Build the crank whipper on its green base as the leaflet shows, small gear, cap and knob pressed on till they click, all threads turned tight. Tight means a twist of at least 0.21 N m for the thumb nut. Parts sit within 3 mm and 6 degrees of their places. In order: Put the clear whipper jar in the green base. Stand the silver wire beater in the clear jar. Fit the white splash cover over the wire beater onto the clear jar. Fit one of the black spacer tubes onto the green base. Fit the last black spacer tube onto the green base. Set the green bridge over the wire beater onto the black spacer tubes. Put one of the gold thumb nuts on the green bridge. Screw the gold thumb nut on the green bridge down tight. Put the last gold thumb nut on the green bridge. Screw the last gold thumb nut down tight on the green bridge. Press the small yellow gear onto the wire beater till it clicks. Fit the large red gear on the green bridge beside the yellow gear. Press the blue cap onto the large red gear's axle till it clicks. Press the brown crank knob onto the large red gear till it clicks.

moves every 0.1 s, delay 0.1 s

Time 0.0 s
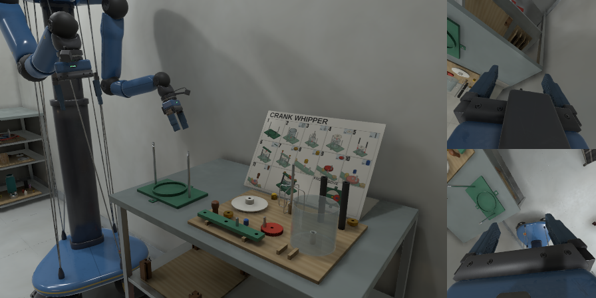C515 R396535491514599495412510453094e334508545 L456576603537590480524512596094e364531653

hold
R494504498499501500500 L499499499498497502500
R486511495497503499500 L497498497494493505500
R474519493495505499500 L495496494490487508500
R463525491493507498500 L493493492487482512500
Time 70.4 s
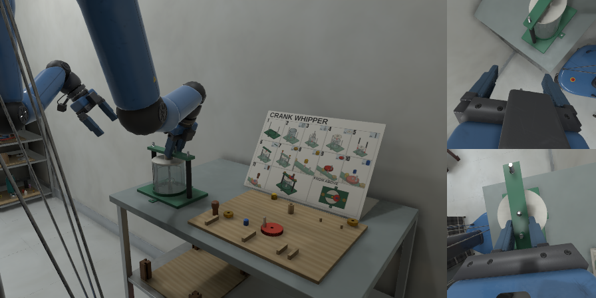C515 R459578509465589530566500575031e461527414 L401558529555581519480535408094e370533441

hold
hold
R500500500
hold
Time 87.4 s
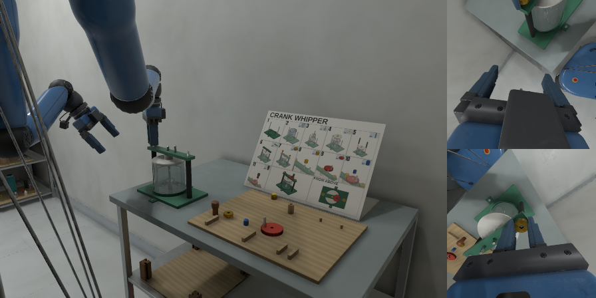C515 R440573526500600500471500596027e447521446 L401573529555581519480535408094e370548441

R500500499499555500500
R500500499500555500500
R500500499499555500500
R500500499499555500500
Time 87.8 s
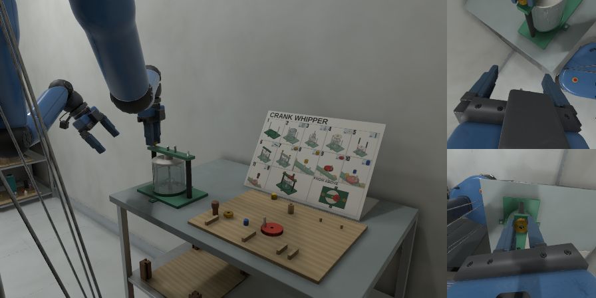C515 R440573526500600501552500585027e447521446 L401573529555581519480535408094e370548441

R500500499500552500500
R500500499500532500500
R500500499499511500500
hold
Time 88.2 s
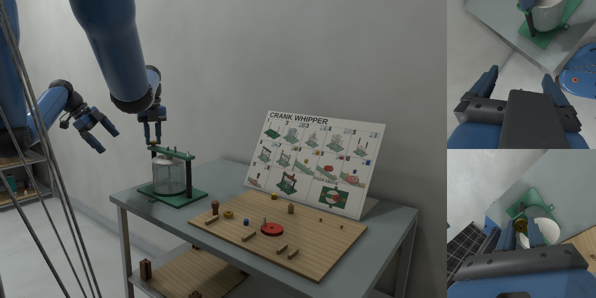C515 R440573526500600500595500532027e447521446 L401573529555581519480535408094e370548441

hold
R500500499500500500510
hold
hold
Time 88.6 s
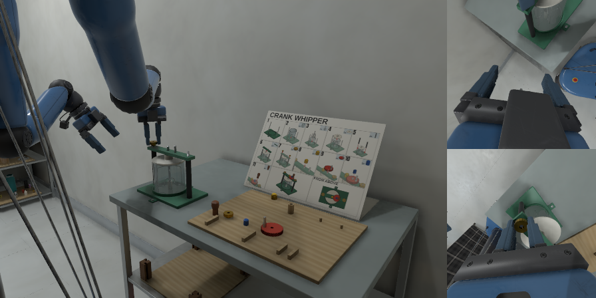C515 R440573526500600500595500530027e447521446 L401573529555581519480535408094e370548441

hold
hold
hold
R500499500500496500500
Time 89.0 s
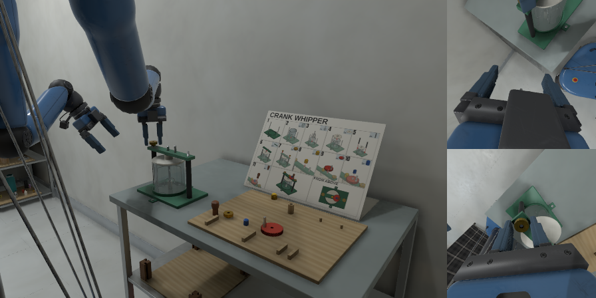C515 R440573526500600500595500530037e447521446 L401573529555581519480535408094e370548441

R500499501500475500500
R500499501500453500500
R500500500500443500500
R500500500500441500500
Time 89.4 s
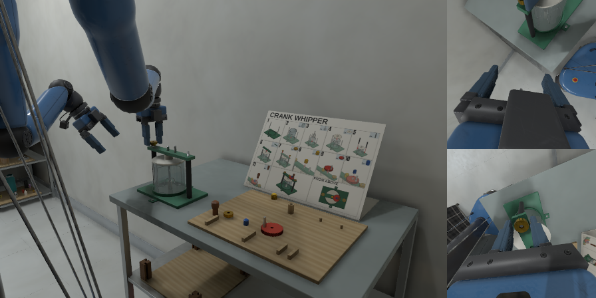C515 R440573526500600500570500571037e447520446 L401573529555581519480535408094e370548441

R500500500500441500500
R500499500500442501500
R500500500500442501500
R500500500500441500500
